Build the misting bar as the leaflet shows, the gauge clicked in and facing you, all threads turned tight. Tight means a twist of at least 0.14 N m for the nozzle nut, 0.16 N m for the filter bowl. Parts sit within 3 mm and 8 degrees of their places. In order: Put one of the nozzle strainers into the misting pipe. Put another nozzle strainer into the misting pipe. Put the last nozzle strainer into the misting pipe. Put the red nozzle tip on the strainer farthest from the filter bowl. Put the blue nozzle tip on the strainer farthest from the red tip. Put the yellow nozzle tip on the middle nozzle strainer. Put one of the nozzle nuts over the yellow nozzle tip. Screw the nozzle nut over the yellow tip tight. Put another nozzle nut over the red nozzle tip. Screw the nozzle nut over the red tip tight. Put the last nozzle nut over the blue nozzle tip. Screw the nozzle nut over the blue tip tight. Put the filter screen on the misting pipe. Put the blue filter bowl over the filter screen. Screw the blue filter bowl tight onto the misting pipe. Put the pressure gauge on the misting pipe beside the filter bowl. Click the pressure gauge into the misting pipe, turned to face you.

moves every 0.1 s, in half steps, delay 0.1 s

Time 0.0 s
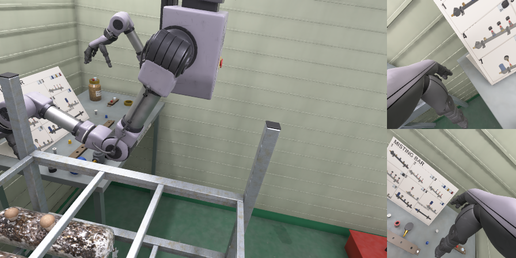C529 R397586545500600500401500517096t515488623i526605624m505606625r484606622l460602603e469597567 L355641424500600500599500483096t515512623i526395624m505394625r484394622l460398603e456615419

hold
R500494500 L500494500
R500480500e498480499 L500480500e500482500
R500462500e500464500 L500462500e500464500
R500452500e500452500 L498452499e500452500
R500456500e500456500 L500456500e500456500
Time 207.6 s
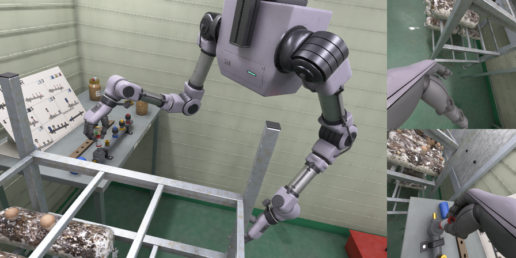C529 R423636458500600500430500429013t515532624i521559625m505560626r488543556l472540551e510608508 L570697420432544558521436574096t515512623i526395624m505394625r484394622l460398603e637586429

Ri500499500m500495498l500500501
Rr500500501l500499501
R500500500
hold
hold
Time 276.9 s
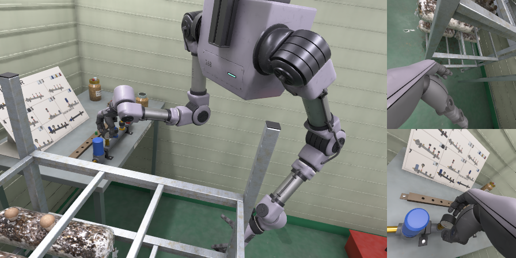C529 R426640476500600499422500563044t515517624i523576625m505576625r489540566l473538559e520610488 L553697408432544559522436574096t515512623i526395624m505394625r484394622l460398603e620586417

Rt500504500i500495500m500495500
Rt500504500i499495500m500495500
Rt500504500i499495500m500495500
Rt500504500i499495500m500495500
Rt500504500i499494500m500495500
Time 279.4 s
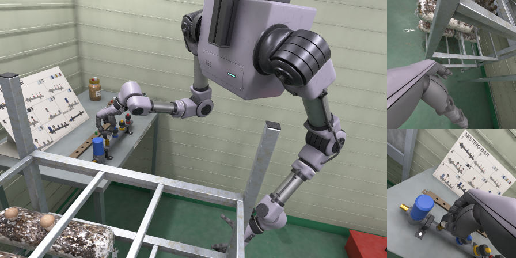C529 R426640476499600500401499517011t514534624i522560626m505560625r488542556l472539552e524607504 L553697408432544559522436574096t515512623i526395624m505394625r484394622l460398603e620586417

hold
R502504501498506499500
R503506499498510499500
R504512500500508500500
R506518500
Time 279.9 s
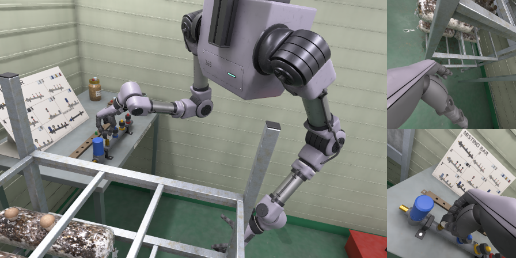C529 R426640476500600500402500520011t514534624i522560626m505560625r488542556l472540551e524607504 L553697408432544559522436574096t515512623i526395624m505394625r484394622l460398603e620586417

R509524499
R509528499
R509528499
hold
hold
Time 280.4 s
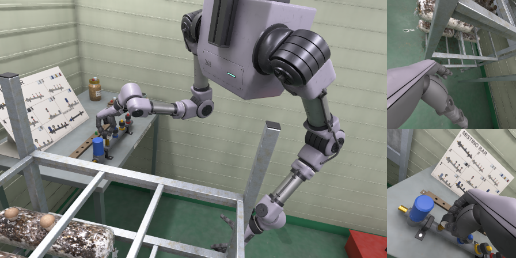C529 R426641476498600500402498521011t514534624i522559626m505560625r488542556l472540551e525607502 L553697408432544559522436574096t515512623i526395624m505394625r484394622l460398603e620586417

R509518499
R506510500
R504502500
R504496502
R502496501
hold
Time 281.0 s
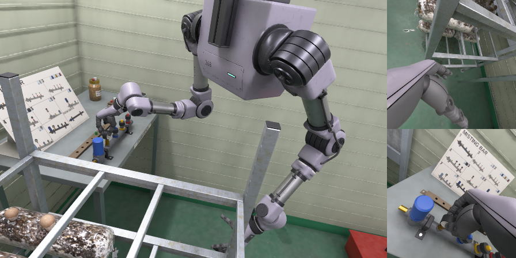C529 R426640476499600500402500521011t514534624i522560626m505560626r488542556l472540551e524608503 L553697408432544559522436574096t515512623i526395624m505394625r484394622l460398603e620586417

hold
hold
R502494501
R502492501
hold
hold
R502500501
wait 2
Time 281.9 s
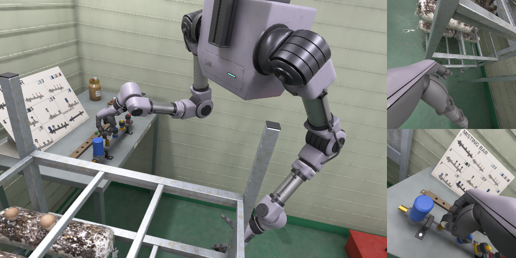C529 R426640476499600500402499521011t514534624i522560626m505560626r488542556l472540551e524608503 L553697408432544559522436574096t515512623i526395624m505394625r484394622l460398603e620586417

hold
R500500500
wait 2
R502500501
Rt505535483i498479491m500481490r500501500
R502496501t501511497i499494498m500494498r500501500
R502492501t500499500i500501500m500500501r500499500
Rm500500499r500499500
Rt500499500m500500499
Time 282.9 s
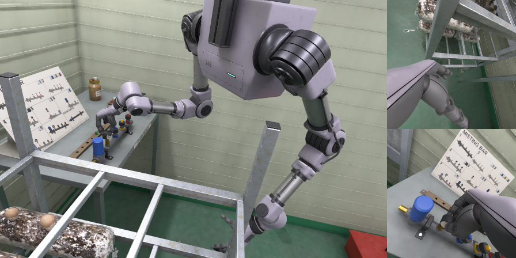C529 R426640476500600500402500521015t514532624i522562626m505562627r488542556l472540551e524608503 L553697408432544559522436574096t515512623i526395624m505394625r484394622l460398603e620586417

Ri500500499m500500499
Rt500497499i500502499m500502499
Rt500494500i501506499m500506499r500499503l500499503
R500496500t501492500i501509499m500509499r500499505l500499504
R500484500t501493501i501508500r500500506l500499505
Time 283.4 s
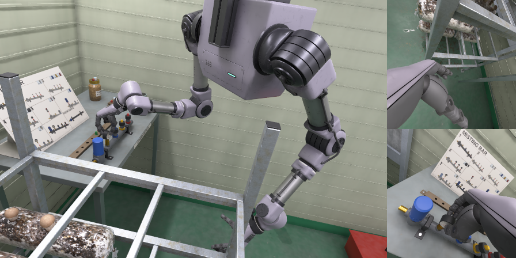C529 R426639476500600500402500521024t514528624i522566625m505567625r488541558l473539553e524608503 L553697408432544559522436574096t515512623i526395624m505394625r484394622l460398603e620586417

R500470500i500504500m500503500r500499506l500499505
R500452500r500499505l500499504
R500438500
R500428500
R500428500r500500501l500500501
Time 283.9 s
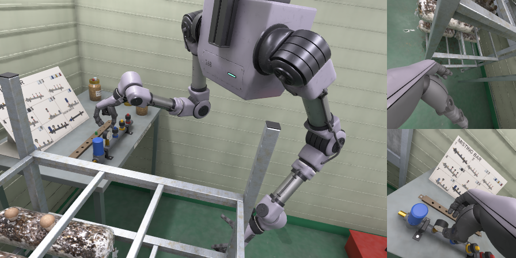C529 R426628476500600500402500521035t515522624i523572625m505571625r489540565l473538559e521608502 L553697408432544559522436574096t515512623i526395624m505394625r484394622l460398603e620586417

R500444500
R500462500
R500480500
hold
hold
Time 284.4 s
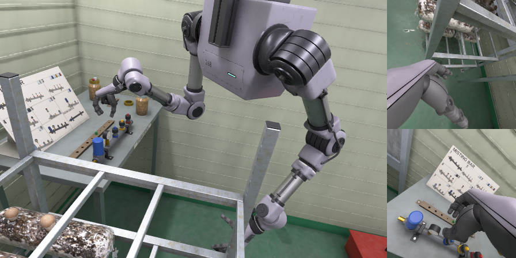C529 R426617476500600500402500521035t515522624i523572625m505571625r489540566l473538560e515609500 L553697408432544559522436574096t515512623i526395624m505394625r484394622l460398603e620586417

hold
hold
hold
hold
hold
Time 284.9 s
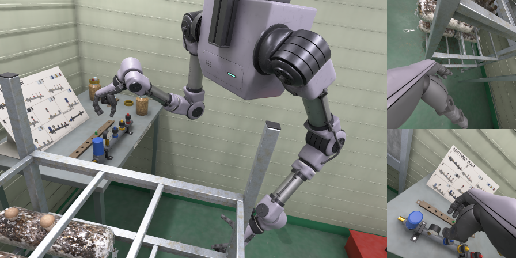C529 R426617476500600500402500521035t515522624i523572625m505571625r489540566l473538560e515609500 L553697408432544559522436574096t515512623i526395624m505394625r484394622l460398603e620586417

hold
hold
hold
hold
hold
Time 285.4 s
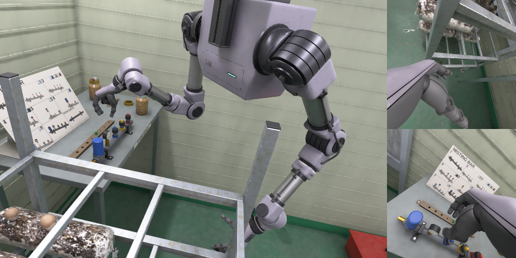C529 R426617476500600500402500521035t515522624i523572625m505571625r489540566l473538560e515609500 L553697408432544559522436574096t515512623i526395624m505394625r484394622l460398603e620586417

done
